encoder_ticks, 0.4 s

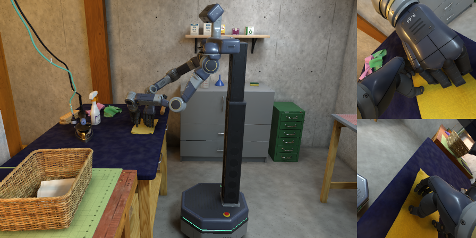R joints 18 59 -95 70 89 -47 -48, 446 60 875, 0 0 -100, -2 100 0, 42, tips 15 18 124, 21 76 125, 4 74 125, -13 75 122, -28 75 109. L joints 6 42 -25 51 52 -82 -79, 545 57 876, 0 1 -100, -2 100 1, 41, tips 15 -19 125, 21 -75 126, 4 -74 125, -13 -75 122, -28 -77 109. Torso joints 680. Base. Camera 201 1839 1511, 3 -95 -32, -100 -4 0
2255,2720,963,2850,3064,1512,1505,42,15,18,124,21,76,125,4,74,125,-13,75,122,-28,75,109,2122,2522,1768,2630,2638,1115,1151,41,15,-19,125,21,-75,126,4,-74,125,-13,-75,122,-28,-77,109,680,0,0,2048

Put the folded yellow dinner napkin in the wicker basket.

2252,2719,961,2846,3062,1511,1504,31,15,23,124,21,69,125,4,66,125,-13,67,122,-28,66,109,2121,2523,1766,2627,2634,1116,1151,26,15,-27,125,21,-67,125,4,-66,125,-13,-66,122,-28,-69,109,680,0,0,2048
